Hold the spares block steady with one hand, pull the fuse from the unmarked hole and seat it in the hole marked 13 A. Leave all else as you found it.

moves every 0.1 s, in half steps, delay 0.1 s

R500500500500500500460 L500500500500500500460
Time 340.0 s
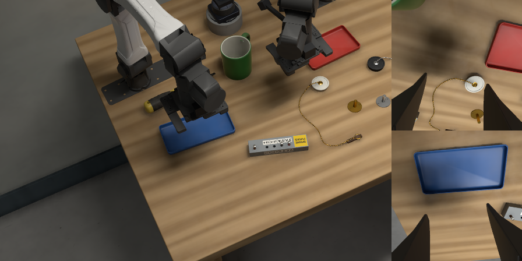C556 R460817476500600501590500544075 L522823516499600501590500544075

R508500497495496496460 L502500489494502500460
R523498491488490490460 L505498467486504501460
R543498484479484484478 L507496443475508502460
R563500483473480479500 L511496417468512504500
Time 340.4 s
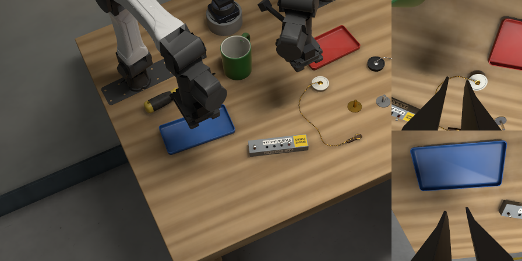C556 R463818475503600498589499546021 L522823514499600497591502542012

R572504481470478477500 L515496397462512504500
R576506479468476475500 L515502386461512503500
R576510476467476474500 L515512386461512503500
R576512476467476474500 L513520387463512503500
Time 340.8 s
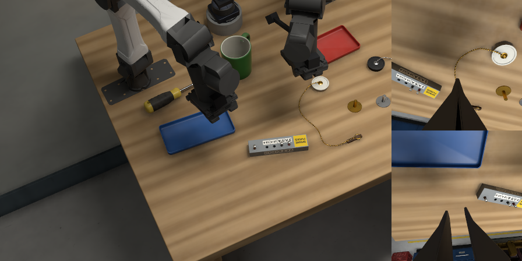C556 R475818471518597482582496557021 L524823498495597476593513534000

R576520476467476474500 L516524387463512503500
R573528476468476475500 L516530390463512503500
R567532481467476477500 L516534400461514503500
R556532485467476477500 L513540418462514504500
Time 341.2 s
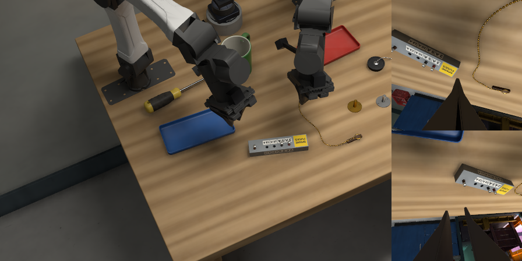C556 R488823467535588469572495569021 L526826479491589455595521523000

R545528491470478477500 L510546440469512502500
R535524493473482479500 L507544456475510502500
R525516495481486486500 L505534470483508501500
R514508499488492492500
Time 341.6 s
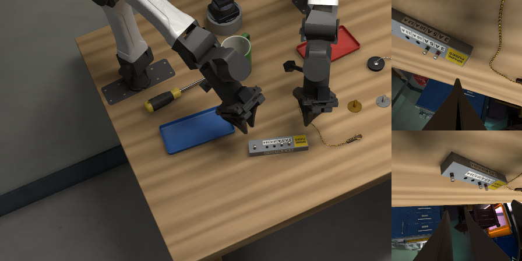C556 R495828464550577460564499577021 L527831468486578439596526512000

L504518495
hold
L503516503502500501500
R500510500 L496522499
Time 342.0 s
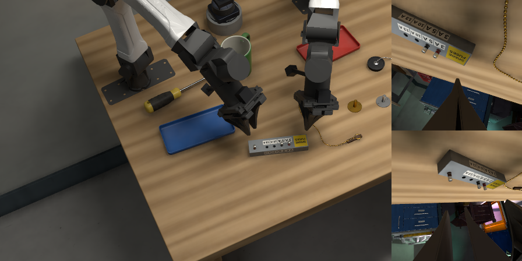C556 R497828464552575459563500578021 L527832467485576437596527510000

R497526495 L485530495
R498536490 L481540494
R502538489498498499500 L486552498503500500500
R502536489 L487556502
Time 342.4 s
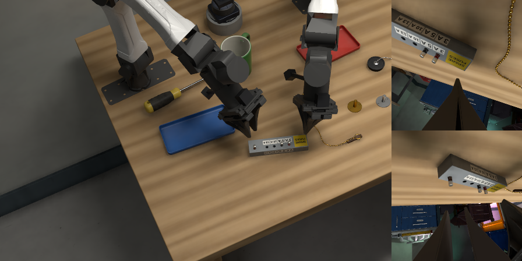C556 R497831463553574458562500579021 L526835465485576437596528510000

R501536490 L492554503
R500534494 L498554511507500498500
R500534494 L506558527515500495500
R498532496 L512574545525500493500
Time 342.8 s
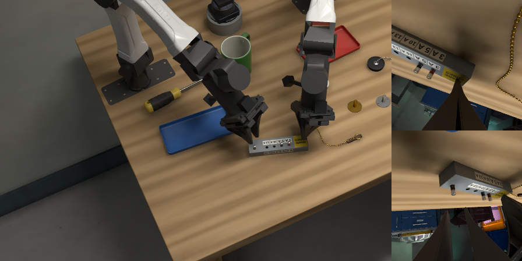C556 R497836462553574458562500578021 L525840465485576436596528510000

R497532497 L514590560533502489500
R497526500 L516596567536502489500
R497520500 L519596567
hold
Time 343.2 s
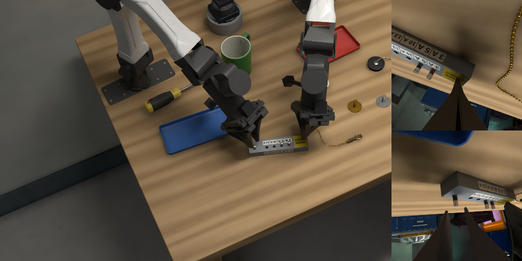C556 R497840461553574458562500578021 L525841465485576437596527510000

hold
hold
R500514497
R502518494502500501500
R503522497
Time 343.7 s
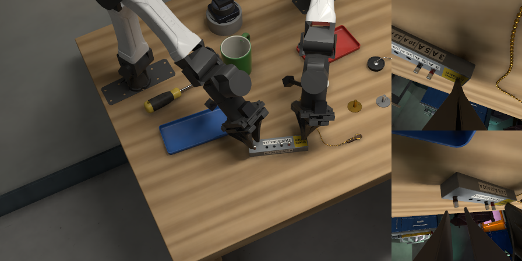C556 R498840461553574458562500578021 L525841466485576437596527510000

R501520498503500503500
R498516499
hold
hold
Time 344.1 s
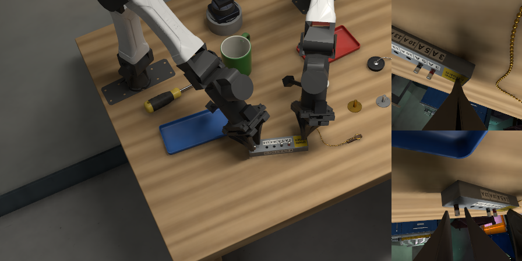C556 R498843461552575459562500578021 L525841465485576437596527510000

R498508499502500501500
hold
hold
R498506499500500500479
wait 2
R497506500502500501500
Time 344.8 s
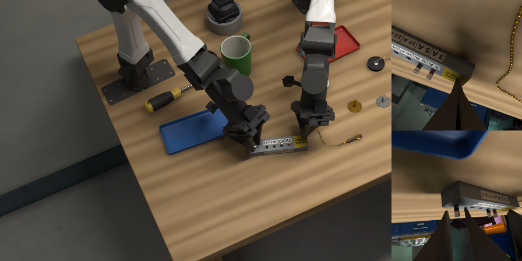C556 R498843461552575458562500578021 L525841465485576437596527510000

hold
hold
hold
hold
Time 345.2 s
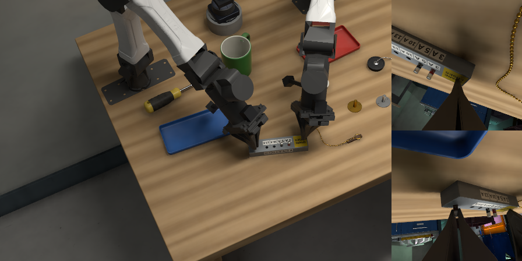C556 R498843461552575459562500578005 L525841465485576437596527510000

R498504499
R500490497
R501474493
R502462494
R504456495
R507456498497500497500
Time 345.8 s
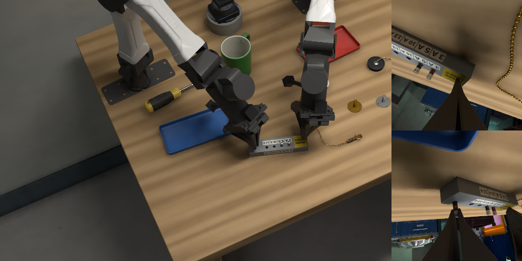C556 R498841461551576460562500578005 L525841465485576437596527510000

R511462499495500493500
R523476498
R535488499495502493500
R545494500
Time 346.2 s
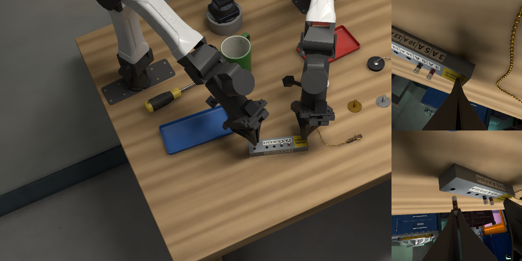C556 R499837461552575459562500578005 L525841465485576437596527510000

R544498498
R534502498
R527502497
R520502496
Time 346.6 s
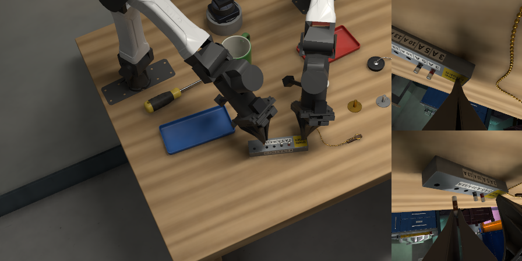C556 R505837462553574458562500578005 L525841465485576437596527510000

hold
hold
hold
R504506498500500500500
R499520502503500505500
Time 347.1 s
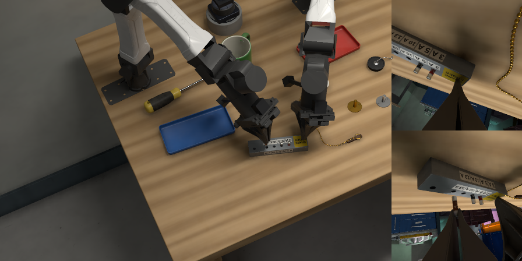C556 R506838462553574458562500578005 L525841465485576437596527509000

R497524503505500507500
R496524505
R500518503
R502518501502500501500
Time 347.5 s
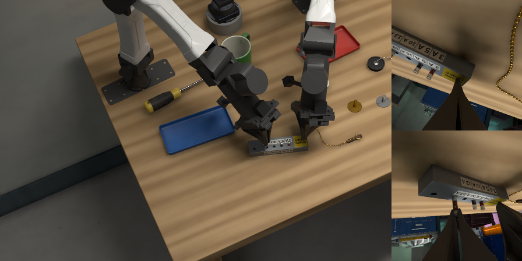C556 R505840462551576459562500578005 L525841465485576437596527509000

R501518498
R500520500
R492524509505500507500
R484532515508500512500
R477540517511500515500
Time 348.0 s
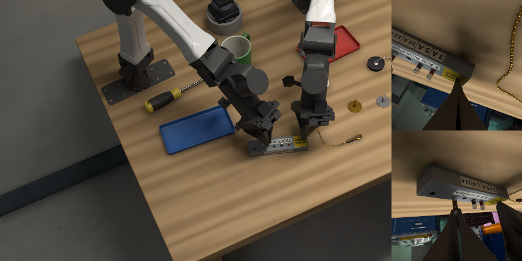C556 R506840461552575459562500578005 L525841465485576437596527509000

R474546520512500516500
R476544519512500516500
R474538517511500515500
R474538520511500515500
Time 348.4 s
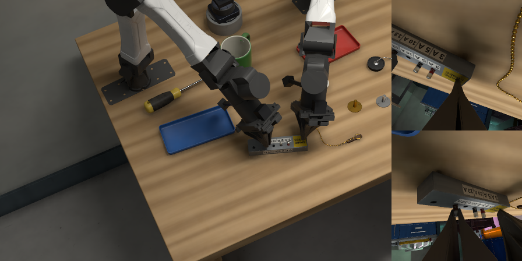C556 R505843462550577461562499578005 L525841465484576437596528509000

R473542522511500518500
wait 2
R481526513506500511510
R492512506503500505509
R497504503502500501500
R500496500500500500500 L517592565535500488500
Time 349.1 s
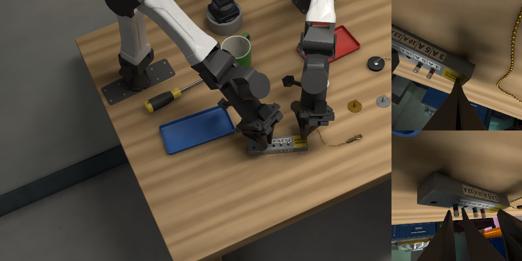C556 R505843462550577461562499578014 L524841466484576437596528509000

R503480500495500496500 L513570549526500491500
R506460500492500491500 L509548532518500494500
R503438500491500486500 L503528518510500498500
R496426505488500484500 L496506507501500498500
R483424514488500484500 L499472504494500500500
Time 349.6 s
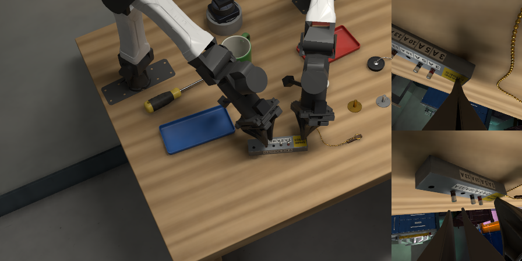C556 R506836461554573458562499578014 L524840465484576436596528509000

R466426524488500484500 L502436510486500504500
R456434533488500487500 L505406525480500504500
R453444539491500489500 L506390539475500505500
R457464534495500493500 L507400541476500506500
